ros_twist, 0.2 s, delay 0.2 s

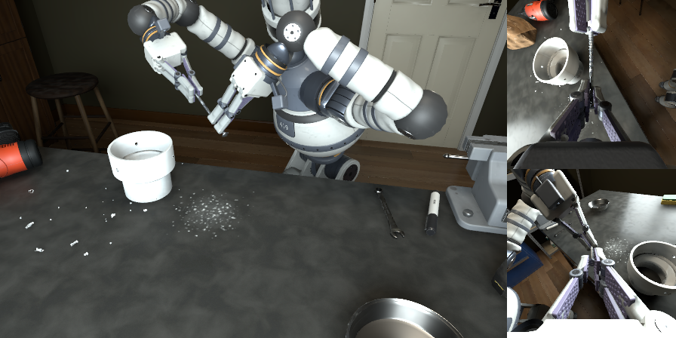R 435 111 182, -11 87 -49, 98 2 -17, 8. L 419 205 141, 47 -40 -78, -88 -32 -37, 5. Camera 738 812 460, -46 -70 -54, -84 55 0

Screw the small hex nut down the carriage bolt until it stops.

right_twist: {linear: {x: 0.001, y: 0.001, z: -0.002}, angular: {x: -0.06, y: 0.60, z: -0.33}}
right_gripper: {position: 0.020}
left_twist: {linear: {x: 0.000, y: 0.000, z: 0.000}, angular: {x: 0.00, y: 0.00, z: 0.00}}
left_gripper: {position: 0.000}
